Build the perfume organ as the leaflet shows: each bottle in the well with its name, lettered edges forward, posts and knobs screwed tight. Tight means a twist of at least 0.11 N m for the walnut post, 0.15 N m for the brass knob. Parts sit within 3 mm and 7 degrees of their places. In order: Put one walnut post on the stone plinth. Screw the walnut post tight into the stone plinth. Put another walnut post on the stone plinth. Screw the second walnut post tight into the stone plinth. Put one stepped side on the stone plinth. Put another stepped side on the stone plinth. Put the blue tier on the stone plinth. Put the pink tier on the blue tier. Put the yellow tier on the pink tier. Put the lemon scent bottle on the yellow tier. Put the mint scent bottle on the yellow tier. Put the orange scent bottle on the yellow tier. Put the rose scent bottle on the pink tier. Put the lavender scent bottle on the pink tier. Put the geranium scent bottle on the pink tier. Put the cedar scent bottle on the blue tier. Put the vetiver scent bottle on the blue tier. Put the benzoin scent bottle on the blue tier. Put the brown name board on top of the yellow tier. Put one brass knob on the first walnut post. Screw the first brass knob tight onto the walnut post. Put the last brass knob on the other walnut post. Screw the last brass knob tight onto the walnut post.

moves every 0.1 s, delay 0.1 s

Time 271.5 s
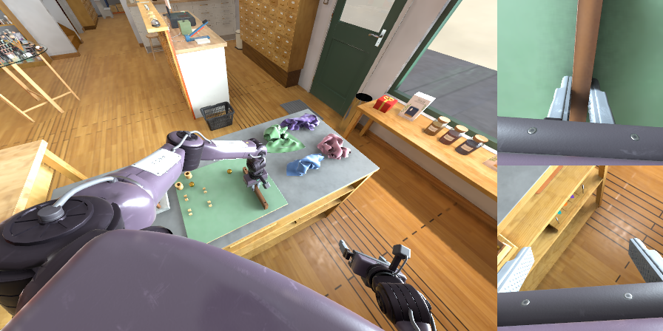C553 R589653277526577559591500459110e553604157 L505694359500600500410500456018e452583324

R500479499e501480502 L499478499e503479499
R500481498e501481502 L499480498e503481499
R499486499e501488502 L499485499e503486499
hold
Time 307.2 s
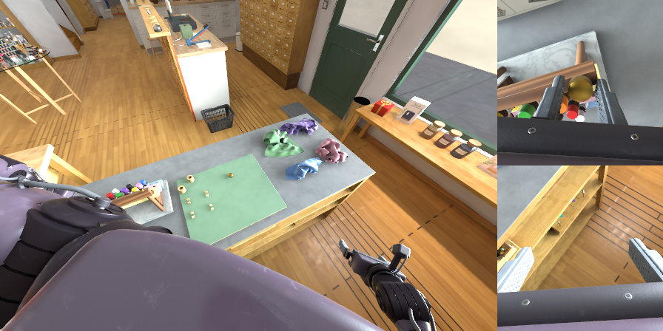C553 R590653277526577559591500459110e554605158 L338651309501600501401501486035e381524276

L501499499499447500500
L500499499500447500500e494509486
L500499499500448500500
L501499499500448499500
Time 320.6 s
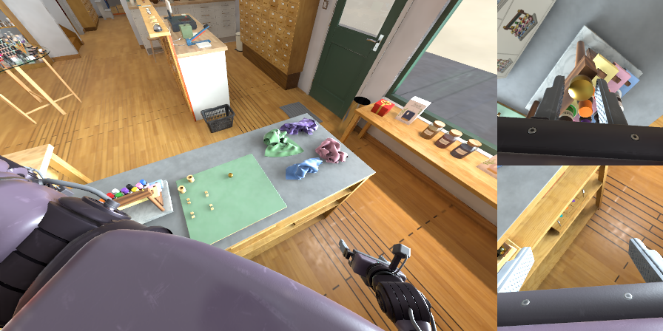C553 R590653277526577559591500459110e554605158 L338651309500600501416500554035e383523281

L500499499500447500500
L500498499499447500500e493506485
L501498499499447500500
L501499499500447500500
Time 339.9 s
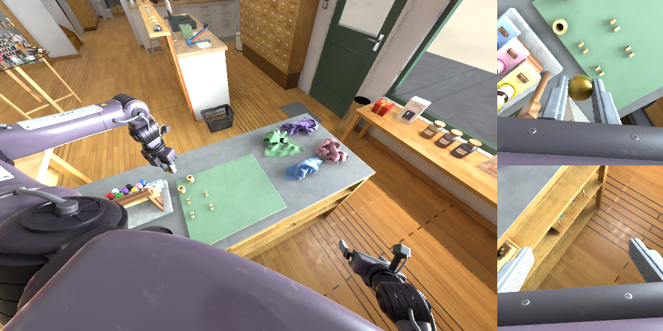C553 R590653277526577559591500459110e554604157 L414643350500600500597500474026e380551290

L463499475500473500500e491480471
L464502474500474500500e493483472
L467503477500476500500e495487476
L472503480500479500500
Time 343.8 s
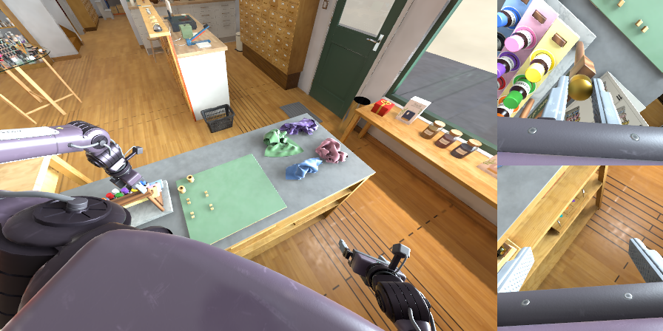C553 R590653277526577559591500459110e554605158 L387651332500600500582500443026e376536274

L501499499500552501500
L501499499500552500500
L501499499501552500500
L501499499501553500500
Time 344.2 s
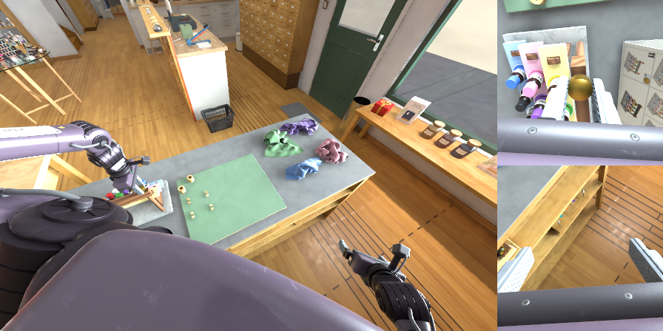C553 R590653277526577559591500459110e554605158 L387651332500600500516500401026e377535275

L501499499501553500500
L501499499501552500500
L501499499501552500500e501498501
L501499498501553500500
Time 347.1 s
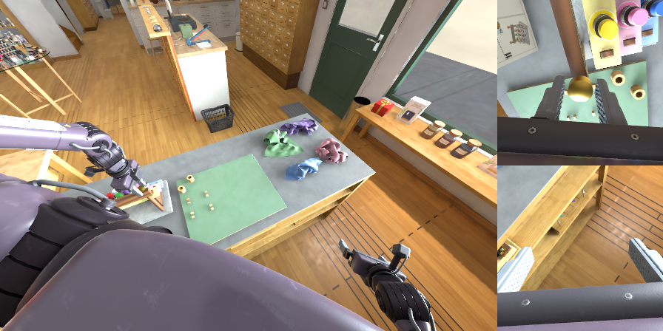C553 R590653277526577559591500459110e554605158 L387651332500600500478500598035e382525282

L500499499500448500500e495508494
L501499498500448500500
L501499498500448500500
L501499499500448500500
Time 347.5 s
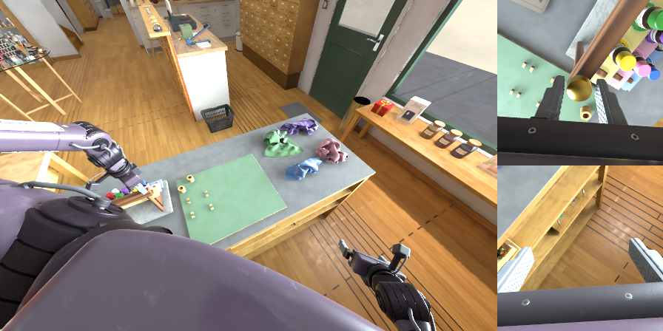C553 R590653277526577559591500459110e554605158 L387651332500600500415500552035e380528279

L500499499500448500500
L500499499500448500500
L501499499500448500500
L501499499500448500500e496508495
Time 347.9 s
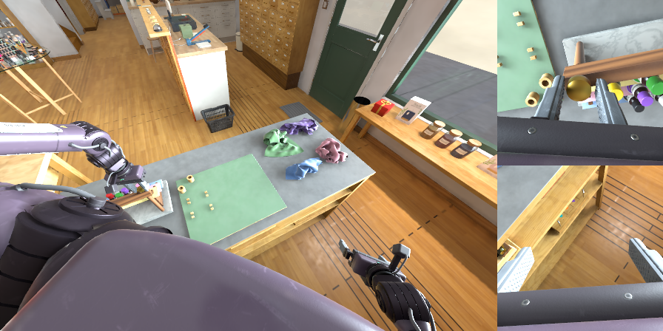C553 R590653277526577559591500459110e554605158 L387651332500600500403500475035e379530278

L501499498500447500500
L501499498500448500500
L500499498499448500500
L500499499500448500500
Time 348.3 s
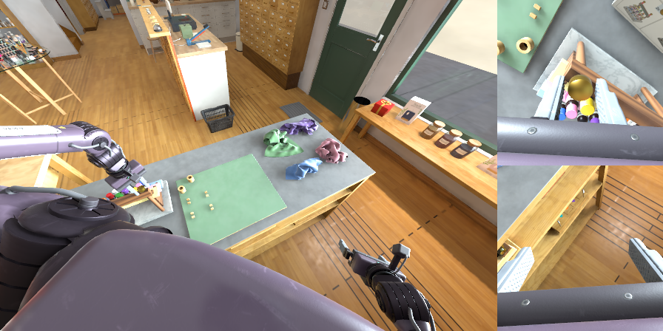C553 R590654277526577559591500459110e554605158 L387651332500600500451500413035e378533276

L501499499500448500500
L501499498500448500500
L500499499500448500500
L500499499500448500500
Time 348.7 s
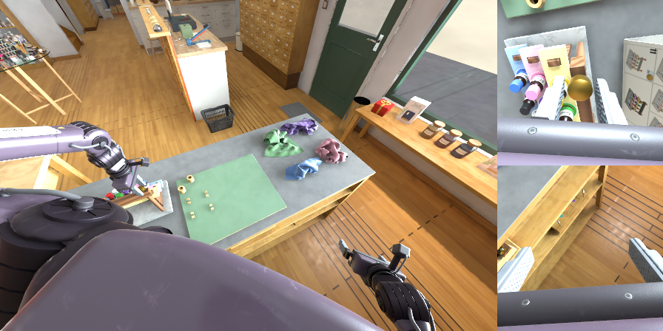C553 R590654277526577559591500459110e554605158 L387651332500600500529500404035e377534275

L501499499500448500500e498509498
L501499498500447500500
L501499499500447500500
L500499498500448500500
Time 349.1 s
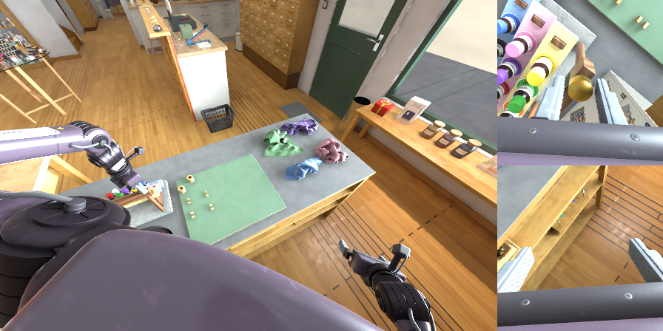C553 R590653277526577559591500459110e554605158 L387651332500600500589500455035e376537273

L500499499500448500500
L500499499500448500500
L501499499500448500500
L501499498500451500465
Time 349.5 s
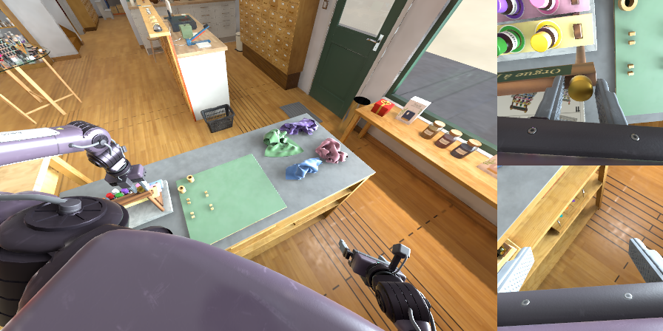C553 R590653277526577559591500459110e554605158 L387651332500600500594500533035e376538273

L500499498500469500500
L500499499500493500500
L501499499501521500500e500501500
L501499499501544500500
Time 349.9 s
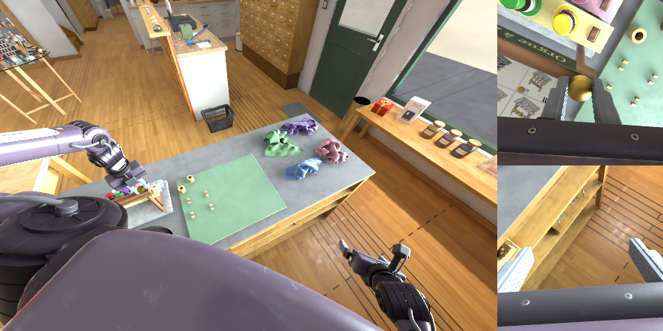C553 R590653277526577559591500459110e554605158 L387651332500600500570501571026e376539273

L500499499500553500500
L500499499500554500500
L500499498500554500500
L500499498500553500500e501498501
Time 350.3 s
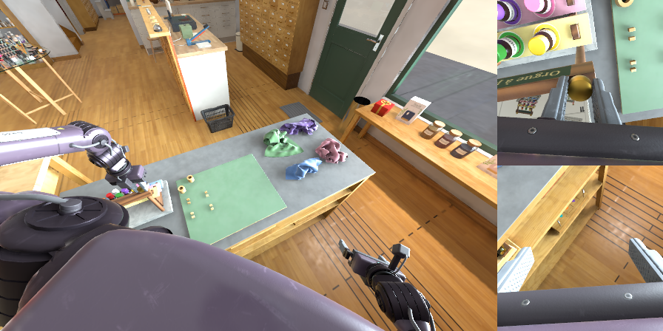C553 R590654277526577559591500459110e554605158 L387651332500600500600500505026e376538273

L500499498500554500500
L500499498500554500500
L500499498500554500500
L500499499500554500500
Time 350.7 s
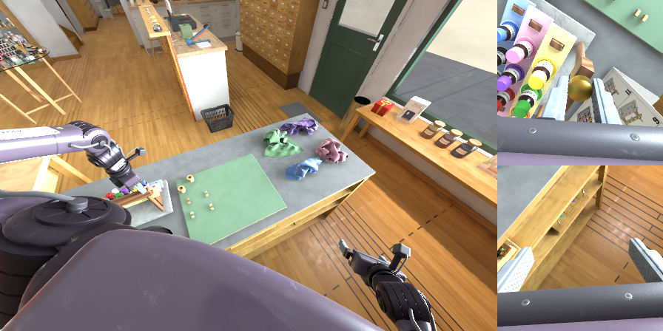C553 R590653277526577559591500459110e554605158 L387651332500600500578500438026e376536274

L500499498500553500500
L500499498500553500500e501498502
L500499499500554500500
L500499499500554501500
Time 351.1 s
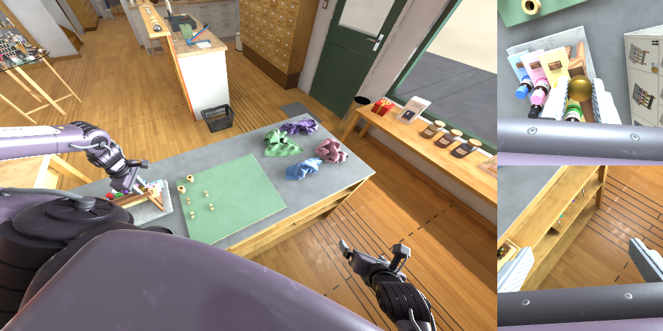C553 R590653277526577559591500459110e554605158 L387651332500600500498500400026e377534275

L500499498500554501500
L500499499500554500500
L500499499500553500500
L500499498500554501500
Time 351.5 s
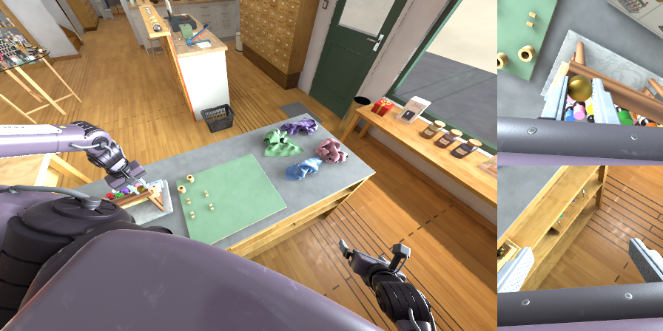C553 R590653277526577559591500459110e554605158 L387651332500600500431500427026e378532277

L500499499500554500500e501497502
L500498499500554500500
L500498499501554501500
L500498499501553500500
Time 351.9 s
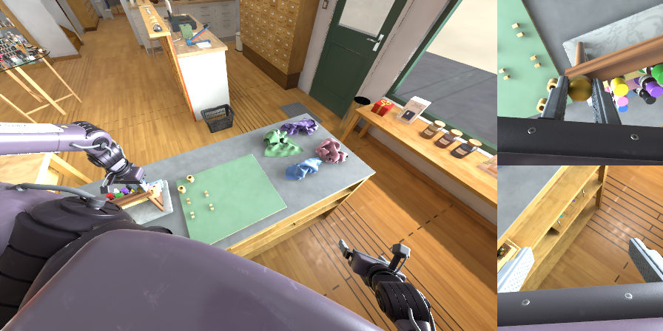C553 R590653277526577559591500459110e554605158 L387651332500600500401500512026e379530278

L500498499500553500500
L500498499501554500500
L500498498501554500500
L501498499501554500500e503495503
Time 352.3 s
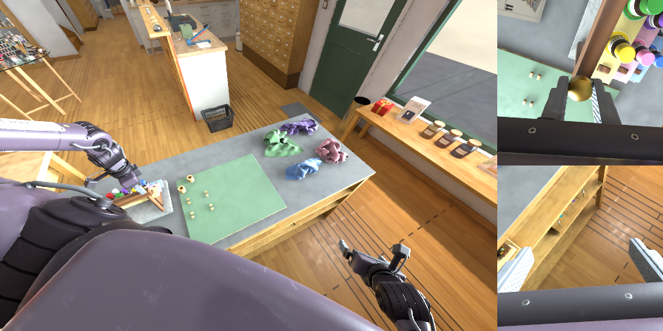C553 R590653277526577559591500459110e554605158 L387651332500600500441500581026e381527281

L501498499500554500500
L500498499500550500510
L500498498501531500509
L501498498501511500500
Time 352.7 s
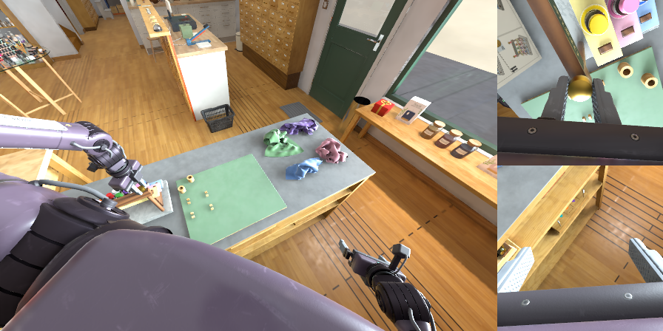C553 R590653277526577559591500459110e554605158 L387651332500600499517500598026e383524283

hold
L501499498500500500500
hold
hold
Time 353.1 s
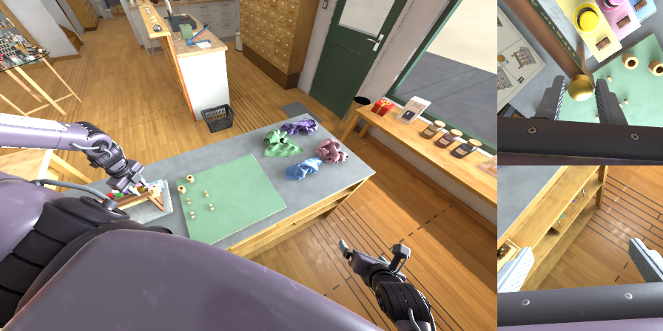C553 R590653277526577559591500459110e554605158 L387651332500600500527500596035e383523283

L500499499
hold
hold
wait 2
L501499499500477500500
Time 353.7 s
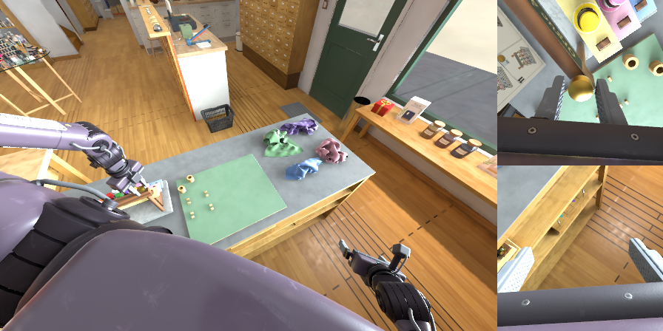C553 R590653277526577559591500459110e554605158 L387651332500600500527500596035e383524283

L501499499500454500500
L500499499500447500500
L500499498500446500500
L501499498500446500500
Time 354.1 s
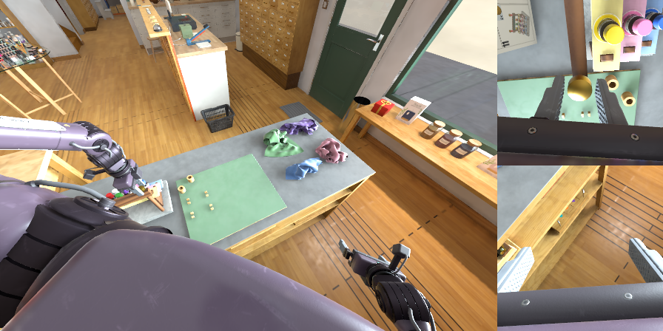C553 R590653277526577559591500459110e554605158 L387651332500600500463500593035e382525281

L501499498500447500500
L500499499500447500500
L500499499500446500500e495509494
L501499499500446501500
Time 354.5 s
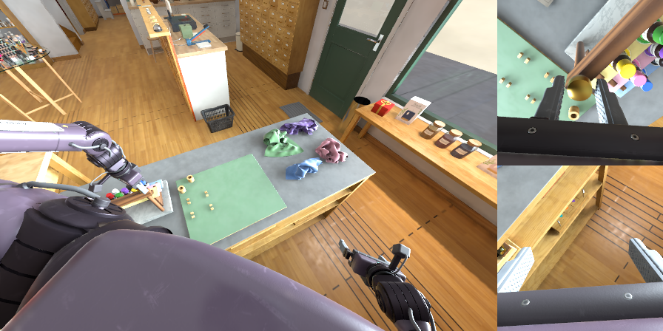C553 R590653277526577559591500459110e554605158 L387651332500600500407500536035e380528279

L501499499500446500500
L501499498500446500500
L501499498500447500500
L501499499500447500500
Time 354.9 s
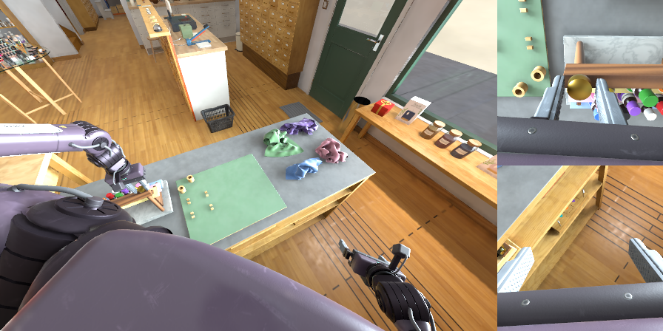C553 R590653277526577559591500459110e554605158 L387651332500600500411500455035e379531277

L500499499500446500500
L500499498500446500500
L500499499500447500500
L501499499500447500500e497508496
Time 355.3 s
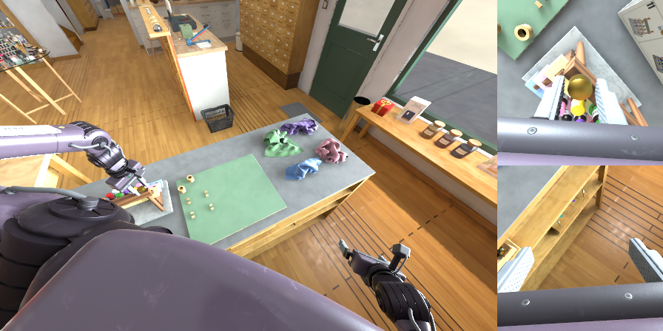C553 R590653277526577559591500459110e554605158 L387651332500600500472500404035e378533276

L501499499500446500500
L501499498500446500500
L500499498500446500500
L500499499500446500500
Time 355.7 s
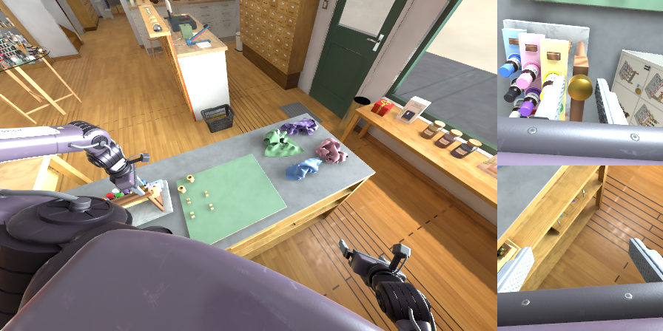C553 R590653277526577559591500459110e554605158 L387651332500600500552500415035e377535274

L501499499500447500500
L501499499500447500500
L501499498500446500500
L500499498500446500500e498507497
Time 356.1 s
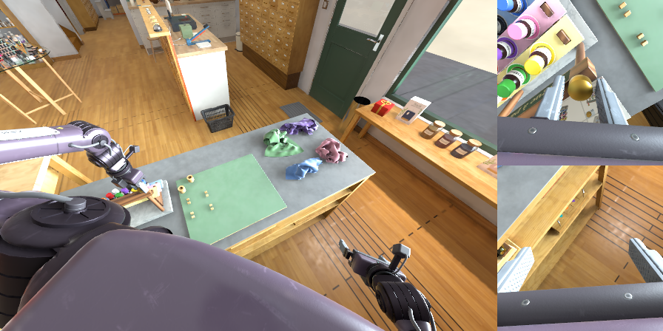C553 R590653277526577559591500459110e554605158 L387651332499600500595501470035e376537273

L500499499500446499500
L500499499500446499500
L500499498500450500465
L501499499500469500500
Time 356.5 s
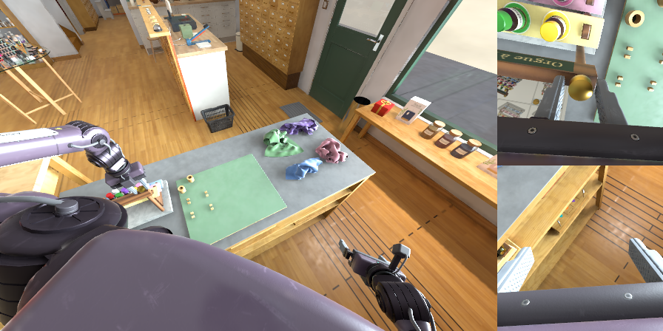C553 R590653277526577559591500459110e554605158 L387651332500600500581500559035e376539272

L501499499500493500500
L501499498500521500500
L500499498500543500500
L500499499501552500500
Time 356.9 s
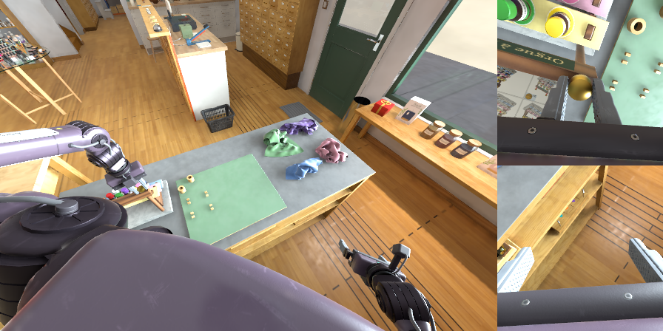C553 R590653277526577559591500459110e554605158 L387651332500600500584500554027e376539272

L500499499501554500500e501498502
L500499499500554500500
L500499499500554500500
L500499499501554500500
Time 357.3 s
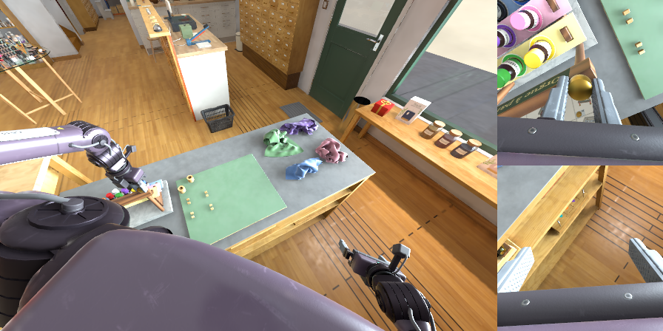C553 R590653277526577559591500459110e554605158 L387651332500600500597500474026e376538273

L500499499501554500500
L500499499500553500500e501497502
L500499499500553500500
L500499498501554500500
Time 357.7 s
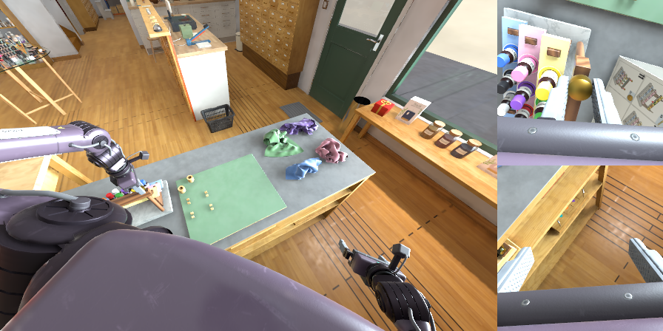C553 R590653277526577559591500459110e554605158 L387651332500600500547500412026e377535275

L500499498501554500500
L500499499500554501500
L500499499500554501500e501498502
L500499498501554500500
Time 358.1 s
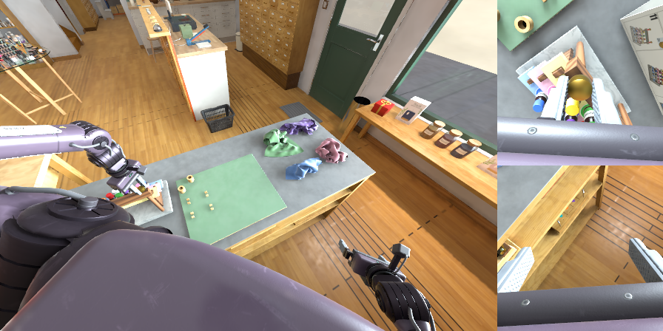C553 R590653277526577559591500459110e554605158 L387651332500600500466500406026e378533276

L500499498501554500500
L500499499500554500500
L500499499500553500500
L500499498501553500500
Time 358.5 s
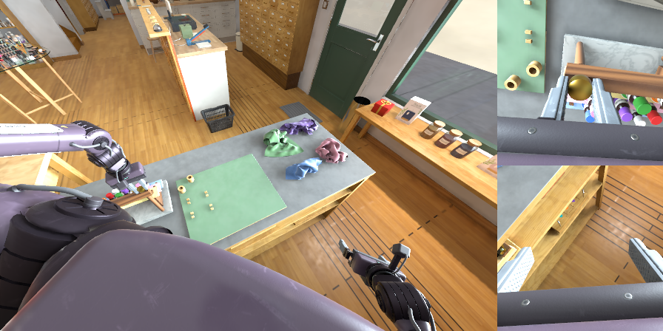C553 R590653277526577559591500459110e554605158 L387651332500600499408500461026e378531277

L500499498501554500500e502495502
L500499499500554500500
L500499499500554500500
L500499498501554500500
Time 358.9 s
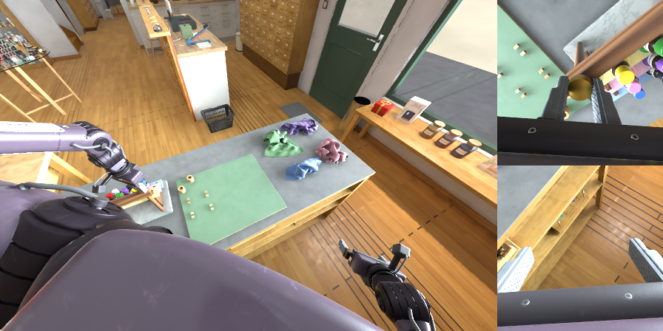C553 R590654277526577559591500459110e554605158 L387651332500600500409500541026e380529279

L500498498500554500500
L500498499500553500500
L500498498500554500500e503495503
L500498498500554500500
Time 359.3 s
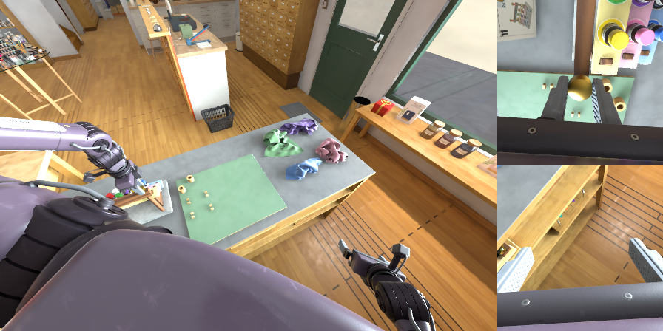C553 R590654277526577559591500459110e554605158 L387651332500600500469500595026e382526281

L500498498500550500510
L500498498500531500509
L500498498500511500500
hold
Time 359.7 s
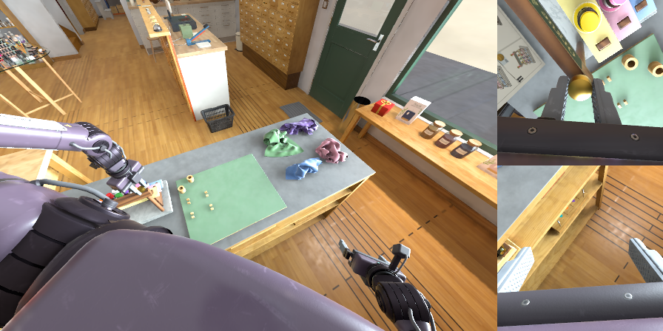C553 R590653277526577559591500459110e554605157 L387651332500600500527500596030e383524283

L501499498
hold
hold
hold
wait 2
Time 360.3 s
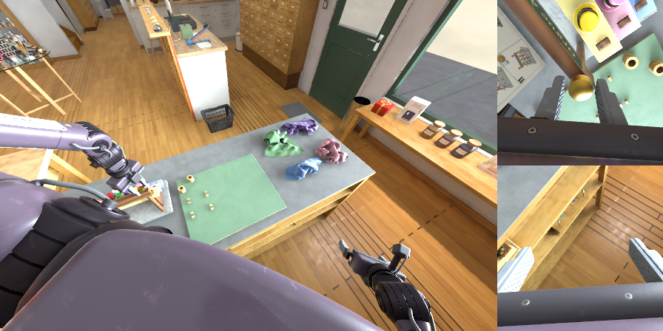C553 R590653277526577559591500459110e554605158 L387651332500600500527500596035e383524283

hold
L501499499500477500500
L501499499500454500500
L500499499500447500500
L500499499500447500500
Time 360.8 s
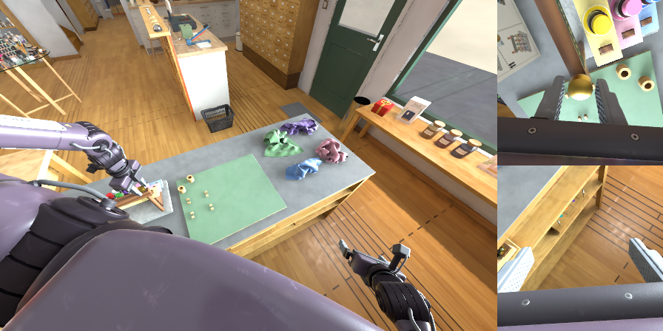C553 R590653277526577559591500459110e554605158 L387651332500600500493500600035e382525282

L501499499500446500500
L501499498500446500500
L500499498500446500500
L500499498500447500500e495509494
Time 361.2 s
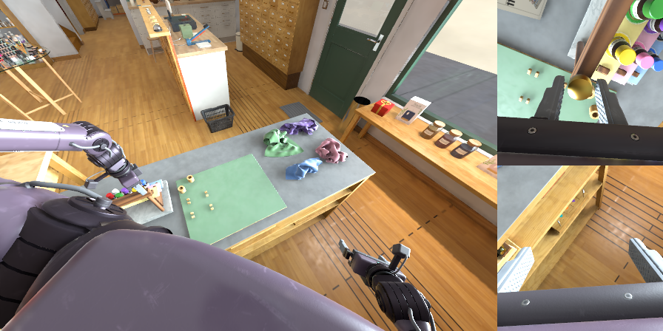C553 R590653277526577559591500459110e554605158 L387651332500600500422500563035e381527280

L500499499500447501500
L501499499500446500500
L501499499500446500500
L501499499500446500500
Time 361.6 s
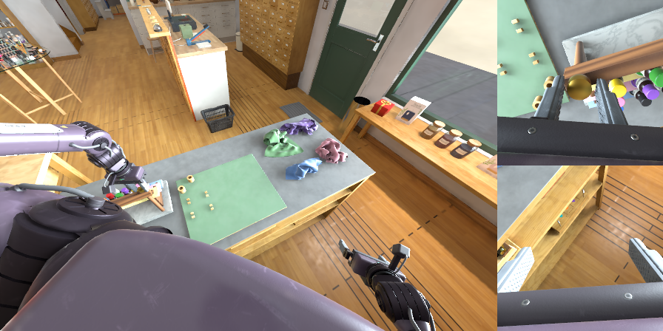C553 R590654277526577559591500459110e554605158 L387651332500600500401500485035e379531277

L501499499500446500500
L500499498500447500500
L500499498500447500500
L501499499500446500500
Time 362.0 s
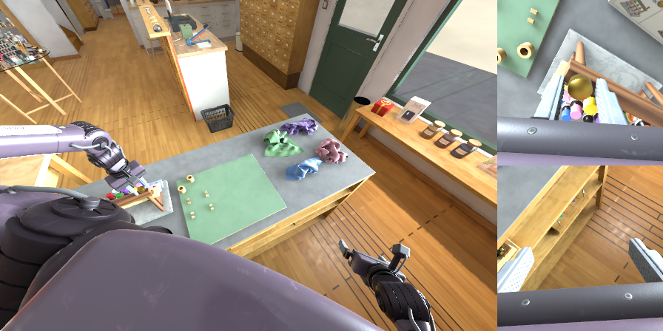C553 R590654277526577559591500459110e554605158 L387651332500600500444500417035e378532276

L501499499500446500500e497508496
L500499498500446500500
L501499499500446500500
L501499499500446500500
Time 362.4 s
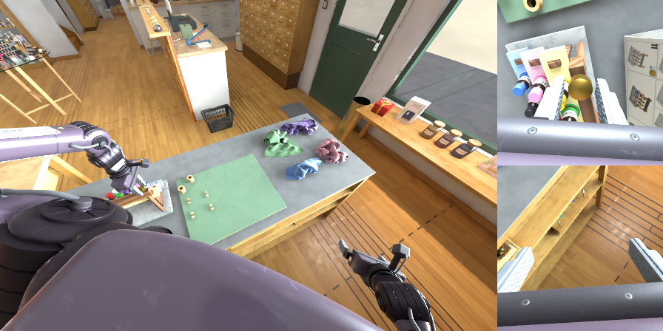C553 R590654277526577559591500459110e554605158 L387651332500600500523500403035e377535274

L500499499500447500500
L500499498500447500500
L501499499500446500500
L501499498500446500500e498507497
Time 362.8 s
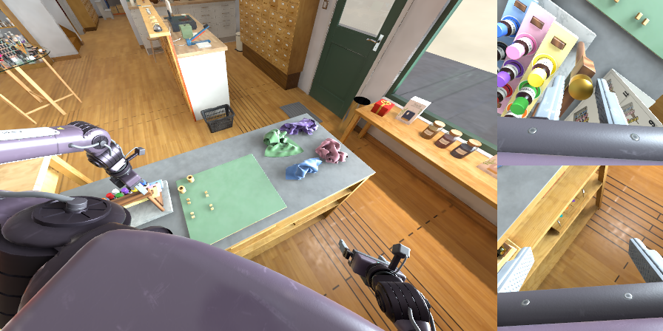C553 R590654277526577559591500459110e554605158 L387651332500600500587501451035e376536274

L500499498500446500500
L500499499500446499500
L500499499500446499500
L501499499500450500465
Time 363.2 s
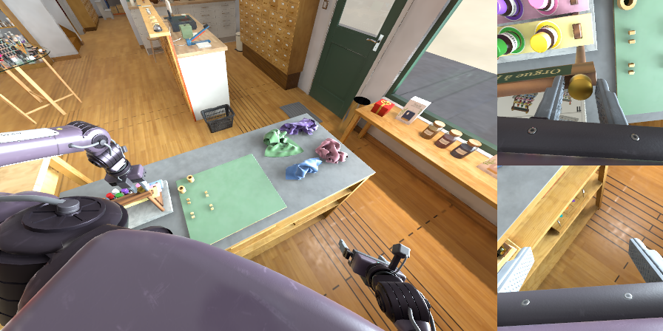C553 R590654277526577559591500459110e554605158 L387651332500600500595500532035e376539272

L501499499500469500500
L501499498500493500500
L500499498500521500500
L500499499500543500500
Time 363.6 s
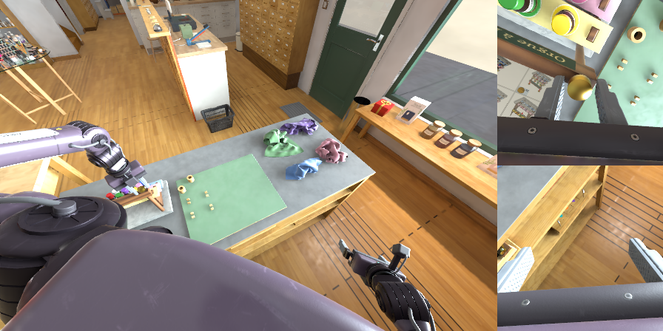C553 R590654277526577559591500459110e554605158 L387651332500600500571500571031e375540272

L500499499501552500500e501500502
L500499499501554500500
L500499499500554500500
L500499499500554500500
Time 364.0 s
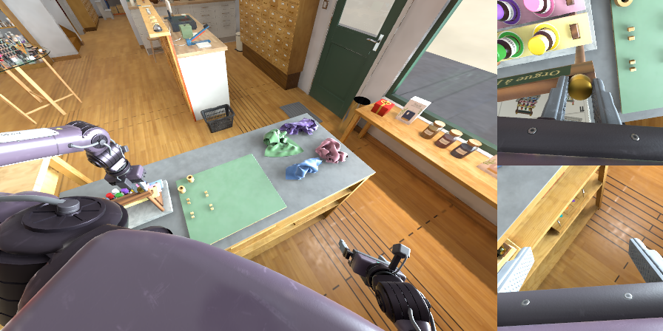C553 R590653277526577559591500459110e554605158 L387651332500600500600500505026e376538273

L500499499501554500500
L500499499501554500500
L500499499500553501500
L500499499500553501500
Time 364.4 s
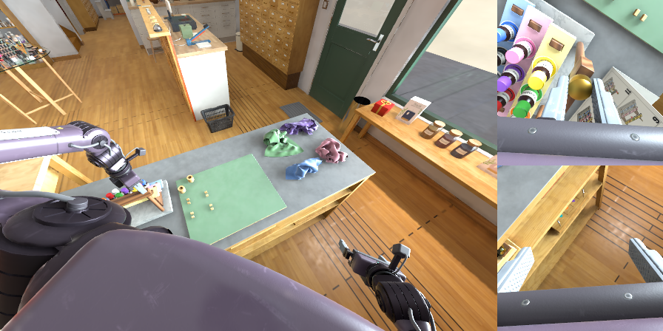C553 R590653277526577559591500459110e554605158 L387651332500600500571500430026e376536274

L500499499501554500500e501498501
L500499498501554500500
L500499498501554500500
L500499499500554500500
